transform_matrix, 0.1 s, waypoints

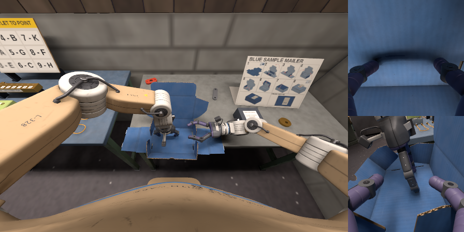R 369 -85 893, 1 99 -13, 98 -3 -20, 60, tips 0 -38 146, 0 39 147. L 382 37 819, 18 -1 -98, 3 100 -1, 72, tips 0 45 146, 0 -44 147. Base. Head 0 54. Camera 89 -2 1412, 58 0 -81, 0 -100 0
right matrix: 0.207 0.978 0.008 0.369 0.122 -0.034 0.992 -0.085 0.971 -0.205 -0.126 0.893; gripper: 0.060; thumb: 0.000 -0.038 0.146; index: 0.000 0.039 0.147
left matrix: -0.983 0.026 0.180 0.382 0.024 1.000 -0.012 0.037 -0.180 -0.008 -0.984 0.819; gripper: 0.072; thumb: 0.000 0.045 0.146; index: 0.000 -0.044 0.147
base: 0.000 0.000 0.000
head: -0.001 0.948

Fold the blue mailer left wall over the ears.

right matrix: 0.204 0.979 0.007 0.356 0.117 -0.031 0.993 -0.086 0.972 -0.202 -0.121 0.891; gripper: 0.059; index: 0.000 0.037 0.146
left matrix: -0.984 0.028 0.176 0.380 0.026 1.000 -0.012 0.037 -0.177 -0.007 -0.984 0.811; gripper: 0.073; thumb: 0.000 0.043 0.146; index: 0.000 -0.049 0.147
base: 0.000 0.000 0.001
head: -0.013 0.943
